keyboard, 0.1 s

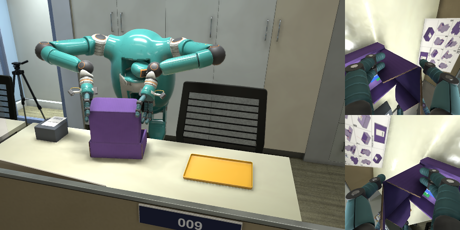R -363 555 1227, 15 75 -65, -18 66 73, 75, tips 0 -46 145, 12 45 147, -12 46 147. L -127 555 1214, -22 75 -62, -26 -66 -71, 75, tips 0 46 145, 12 -45 147, -12 -47 146. Base. Camera 762, 1 41 91, 100 -2 0

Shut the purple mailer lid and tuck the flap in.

R> d1 r3 w1 k1 q3 x1 L> a2 r2 k1 e3 j1 x1
